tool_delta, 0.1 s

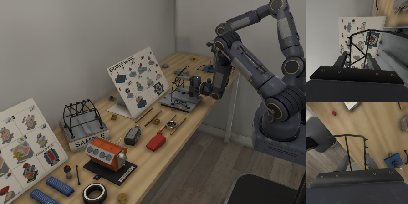R 404 605 1511, 0 100 0, -47 0 88, 53. L 134 623 1286, -85 2 53, 2 100 -1, 61. Base. Camera 751, -1 50 87, 100 3 0

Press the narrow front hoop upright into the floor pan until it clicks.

R500500500500500500490 L500505498500500500490 B500500500
